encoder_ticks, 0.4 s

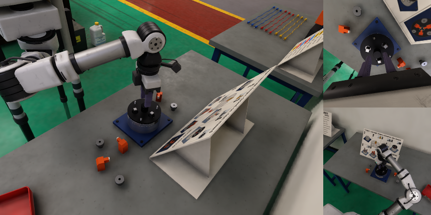R joints 35 111 -71 95 -66 105 2, 695 142 972, 0 0 -100, 91 -42 0, 34. Torso joints 466. Base. Camera 1065 -232 1467, -44 55 -71, 70 70 12
2446,3314,1236,3132,1292,3245,2067,34,466,0,0,2048

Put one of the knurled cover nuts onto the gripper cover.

2354,3282,1227,3089,1248,3256,1809,39,466,0,0,2048
